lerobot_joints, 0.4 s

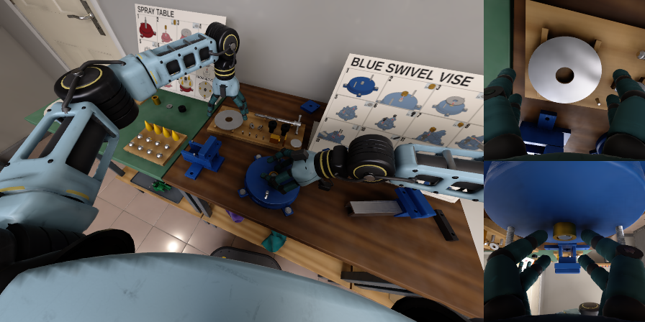R joints 108 59 -117 137 -91 30 88, 363 -27 61, 16 70 -70, -98 22 0, 39, tips 19 -27 131, 19 28 131, -19 26 131, -19 -26 131. L joints 93 24 -89 63 -88 94 -49, 586 153 63, -1 0 -100, 4 -100 0, 112, tips 19 66 131, 19 -66 131, -19 -66 131, -19 66 131. Torso joints 616. Base. Camera 124 12 454, 55 11 -83, 19 -98 0
{"right_j1.pos": 108.1, "right_j2.pos": 59.4, "right_j3.pos": -116.9, "right_j4.pos": 137.5, "right_j5.pos": -90.6, "right_j6.pos": 30.1, "right_j7.pos": 87.7, "right_grip.pos": 35, "right_thumb_x.pos": 18.6, "right_thumb_y.pos": -27.4, "right_thumb_z.pos": 131.1, "right_index_x.pos": 18.6, "right_index_y.pos": 27.5, "right_index_z.pos": 131.3, "right_middle_x.pos": -18.6, "right_middle_y.pos": 26.4, "right_middle_z.pos": 131.0, "right_ring_x.pos": -18.6, "right_ring_y.pos": -26.4, "right_ring_z.pos": 130.9, "left_j1.pos": 92.8, "left_j2.pos": 24.0, "left_j3.pos": -88.9, "left_j4.pos": 62.8, "left_j5.pos": -88.5, "left_j6.pos": 93.7, "left_j7.pos": -48.9, "left_grip.pos": 100, "left_thumb_x.pos": 18.6, "left_thumb_y.pos": 66.1, "left_thumb_z.pos": 131.0, "left_index_x.pos": 18.6, "left_index_y.pos": -66.1, "left_index_z.pos": 131.0, "left_middle_x.pos": -18.6, "left_middle_y.pos": -66.1, "left_middle_z.pos": 131.0, "left_ring_x.pos": -18.6, "left_ring_y.pos": 66.1, "left_ring_z.pos": 131.0, "t1.pos": 616.2, "forward.pos": 0.0, "left.pos": 0.0, "turn_left.pos": 0.0}

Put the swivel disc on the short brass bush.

{"right_j1.pos": 110.4, "right_j2.pos": 61.6, "right_j3.pos": -114.6, "right_j4.pos": 137.8, "right_j5.pos": -84.1, "right_j6.pos": 34.1, "right_j7.pos": 83.9, "right_grip.pos": 35, "right_thumb_x.pos": 18.6, "right_thumb_y.pos": -27.3, "right_thumb_z.pos": 131.2, "right_index_x.pos": 18.6, "right_index_y.pos": 27.4, "right_index_z.pos": 131.3, "right_middle_x.pos": -18.6, "right_middle_y.pos": 26.1, "right_middle_z.pos": 131.0, "right_ring_x.pos": -18.6, "right_ring_y.pos": -26.1, "right_ring_z.pos": 131.0, "left_j1.pos": 92.3, "left_j2.pos": 23.6, "left_j3.pos": -89.2, "left_j4.pos": 62.5, "left_j5.pos": -89.0, "left_j6.pos": 92.6, "left_j7.pos": -48.8, "left_grip.pos": 100, "left_thumb_x.pos": 18.6, "left_thumb_y.pos": 66.1, "left_thumb_z.pos": 131.0, "left_index_x.pos": 18.6, "left_index_y.pos": -66.1, "left_index_z.pos": 131.0, "left_middle_x.pos": -18.6, "left_middle_y.pos": -66.1, "left_middle_z.pos": 131.0, "left_ring_x.pos": -18.6, "left_ring_y.pos": 66.1, "left_ring_z.pos": 131.0, "t1.pos": 616.3, "forward.pos": -0.1, "left.pos": 0.0, "turn_left.pos": 0.0}
